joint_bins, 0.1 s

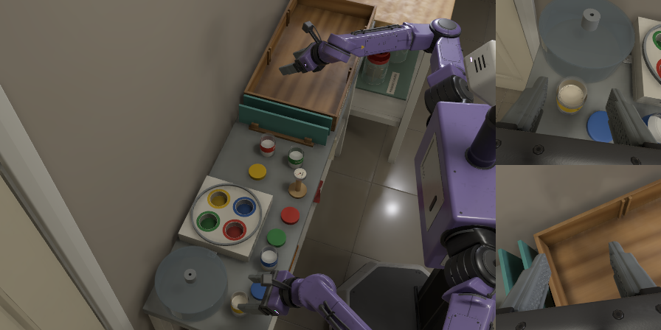R joints 129 104 55 128 20 86 35, 487 -489 186, 63 -37 -68, -50 -86 0, 70. L joints 116 73 48 127 25 46 55, 547 250 115, 74 -18 -64, -23 -97 0, 70. Torso joints 763. Camera 490 764 1395, 6 -57 -82, -100 -10 -1

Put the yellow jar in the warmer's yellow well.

128 128 128 128 128 128 128 190 124 125 128 124 124 125 133 190 128
